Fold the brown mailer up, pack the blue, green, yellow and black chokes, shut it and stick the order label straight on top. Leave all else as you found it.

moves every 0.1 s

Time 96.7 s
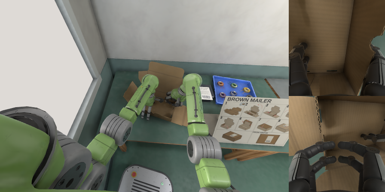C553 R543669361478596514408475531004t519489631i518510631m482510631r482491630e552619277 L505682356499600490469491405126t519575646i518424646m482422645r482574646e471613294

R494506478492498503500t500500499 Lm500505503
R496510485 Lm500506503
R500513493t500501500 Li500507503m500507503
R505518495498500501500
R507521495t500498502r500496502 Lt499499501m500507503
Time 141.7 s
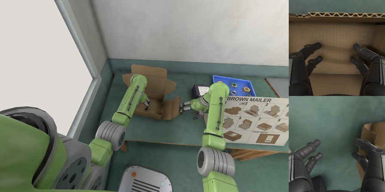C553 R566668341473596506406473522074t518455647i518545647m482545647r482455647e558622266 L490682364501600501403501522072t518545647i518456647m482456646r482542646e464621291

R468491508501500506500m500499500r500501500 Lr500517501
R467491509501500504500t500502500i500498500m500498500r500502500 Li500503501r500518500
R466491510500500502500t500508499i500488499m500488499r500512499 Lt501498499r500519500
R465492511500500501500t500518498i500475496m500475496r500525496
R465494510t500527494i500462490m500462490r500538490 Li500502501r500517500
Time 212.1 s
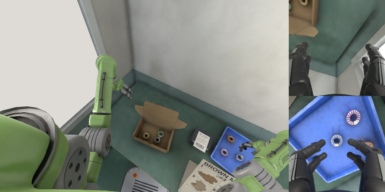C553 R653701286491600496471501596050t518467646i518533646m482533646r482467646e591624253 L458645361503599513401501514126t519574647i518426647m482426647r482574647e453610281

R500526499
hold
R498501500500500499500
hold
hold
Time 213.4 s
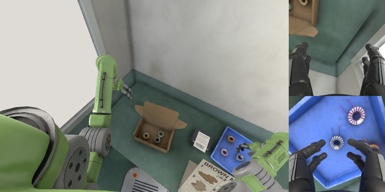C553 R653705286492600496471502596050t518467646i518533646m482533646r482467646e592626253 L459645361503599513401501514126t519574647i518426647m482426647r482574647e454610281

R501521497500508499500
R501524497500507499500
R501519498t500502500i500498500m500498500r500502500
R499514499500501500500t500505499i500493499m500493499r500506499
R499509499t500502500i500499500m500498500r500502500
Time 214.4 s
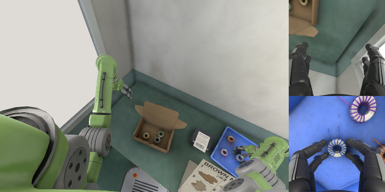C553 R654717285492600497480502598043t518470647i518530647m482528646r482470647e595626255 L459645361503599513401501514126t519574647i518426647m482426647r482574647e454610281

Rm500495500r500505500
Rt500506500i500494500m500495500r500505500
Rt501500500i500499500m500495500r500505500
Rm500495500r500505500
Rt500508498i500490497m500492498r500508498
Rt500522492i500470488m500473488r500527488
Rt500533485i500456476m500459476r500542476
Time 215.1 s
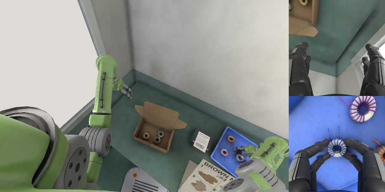C553 R654717285492600497480502598032t519476647i518525646m482521646r482478646e595626255 L459645361503599513401501514126t519574647i518426647m482426647r482574647e454610281

Rt500526489i500463483m500466483r500534483
R499497500
R499491500
R499483500
R499472499
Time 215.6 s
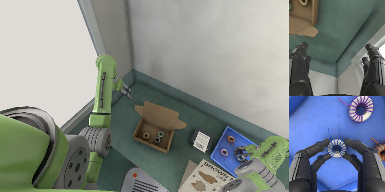C553 R654714285492600496480502598031t520477646i518524646m482520645r482480645e594626254 L458645361503599513401501514126t519574647i518426647m482426647r482574647e453610280

R498465499t499527488i500461481m500466483r500534483
R499474499t499530486i500457477m500462479r500538479
Rt499533483i500454473m500458475r500542475
Rt499534482i500452471m500456473r500544473
hold
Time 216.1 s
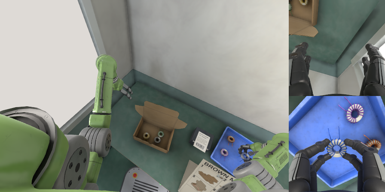C553 R654705285492600497480502598030t520478646i518524646m482520645r482480645e592625253 L459645361503599513401501514126t519574647i518426647m482426647r482574647e454610281

R499496499
R497479500e495500499
R492463501500499500500e490499498
R479460506500496499500
R463466511501493499500
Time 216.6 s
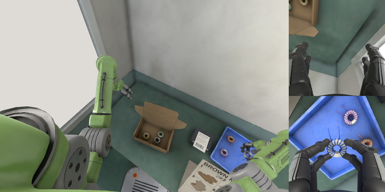C553 R650694286493600496478502597030t520478646i518524646m482520645r482480645e586626252 L458646361502599513401501514126t519574647i518426647m482426647r482574647e453611280

R452474515501491500500
R449478518501490500500
R447480518501490500500
R447481518501490500500
R448481517501490500500
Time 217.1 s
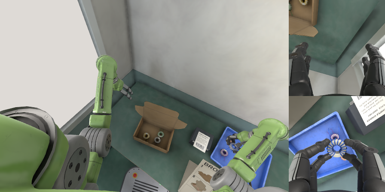C553 R628683294496600497463501593030t520478646i518524646m482520645r482480645e569627248 L459646361503599513401501514126t519574647i518426647m482426647r482574647e454611280

R448481517501490501500
R447481517501490501500
R447481517501490500500t498534482i501452470m501457473r501543474e480496493
R447481517501490500500e483497493
R447481517502490500500
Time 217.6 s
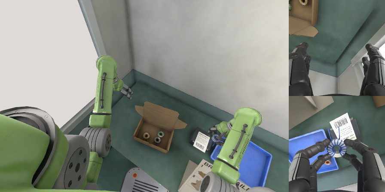C553 R598673304498600498446500584030t519478646i518524646m482520645r482480645e557625243 L459646361503599513401501514126t519574647i518426647m482426647r482574647e454611281

R447480516502489500500
R447480514501488500500
R446481512501487500500
R445483509502486500500
R443490505502486500500
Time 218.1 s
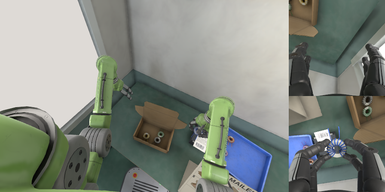C553 R570663312500600501429499570030t519478646i518524646m482520645r482480645e551621239 L459646361503599513401501514126t519574647i518426647m482426647r482574647e454611280

R442498502502486500500
R443507503501486500500
R445515505501486500500e495511501 Le500499501
R448522509502487500500
R451526513502488500500i501452470m501457474r501542474
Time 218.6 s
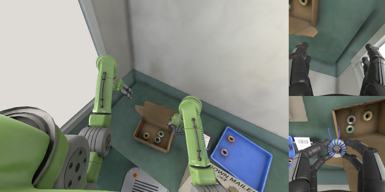C553 R544666314501600503415500553030t519478646i518524646m482520645r482480645e548623239 L459645361503599513401501514126t519574647i518426647m482426647r482574647e454610281

R452528515501490500500
R454531516501490500500i501452470m501457474r501542475
R455532517502490500500i501452470m501457474r501542475
R457532516502491500500i501452470m501457474r501542475
R465536515502492500500i501452470m501457474r501542475
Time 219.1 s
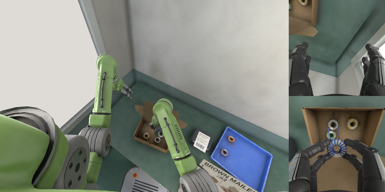C553 R518683324502600505406501535030t519478646i518524646m482520645r482480645e542629248 L459645361503599513401501514126t519574647i518426647m482426647r482574647e454610280

R476541514502494501500i501452470m501457474r501542475
R489544511i501452470m501457474r501542475
R498543509i501452470m501457474r501542475
R502540507501499500500i501452470m501457474r501542475
R503535506i501452470m501457474r501542475
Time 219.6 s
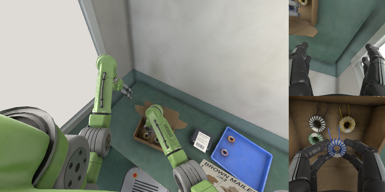C553 R512705330502600506405500530030t519478646i518524646m482520645r482480645e539633255 L459645361503599513401501514126t519574647i518426647m482426647r482574647e454610280

R503530504i501452470m501457474r501542475
R502524503t499527488i501461480m501465483r501534483
R501515501t500510497i500485496m500487496r500513496
R501506500t500499500i500500501m500500501r500500501
Rt500499500i500501500m500501500r500499500
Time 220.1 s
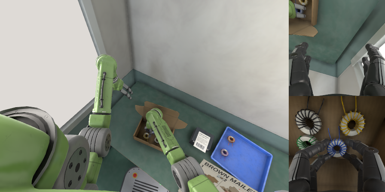C553 R513716332502600506404500529032t520477646i518525646m482521646r482479646e538635258 L459645361503599513401501514126t519574647i518426647m482426647r482574647e454610280

Rt500498500i500501500m500501499r500499499
Ri500501499m500501499r500499499
R500500499
Rt499498500i500502500m500501500r500499500
R500499499t499495500i500504500m500507500r500494500
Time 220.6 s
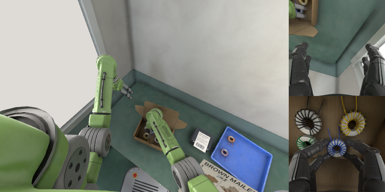C553 R513716332502600506404500529037t520474646i518527646m482523646r482477646e538635258 L459645361503599513401501514126t519574647i518426647m482426647r482574647e454610280

R500496499t498494500r500492500
R500481497t499496500i500502500
R500464496t500499500m500503500r500497500
R499456496m500501501r500499501
R499455496t500498501i500503501m500503501r500498501
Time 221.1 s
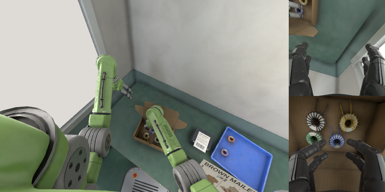C553 R513704331502600507404500529045t519469646i518530646m482530646r482469646e539633255 L459645361503599513401501514126t519574647i518426647m482426647r482574647e454610280

R499454497i500503500
R499453498r500498500
R500453498
R500452498m500501500e499487504
R501450499e498485506 Le500503502
